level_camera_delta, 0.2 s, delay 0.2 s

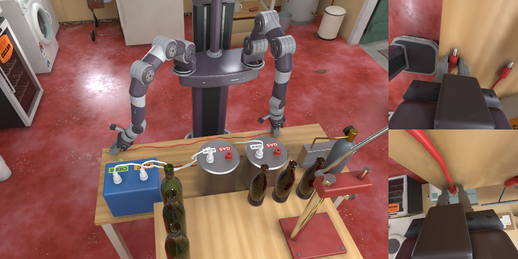R -436 1102 904, -70 71 -9, 14 1 -99, 26. L 430 1106 1030, 14 99 1, 14 -1 -99, 27. Base. Camera 1860, -1 72 69, 100 1 0

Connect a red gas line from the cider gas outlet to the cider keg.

R500503501500500500501 L500502501500500500499 B500500500
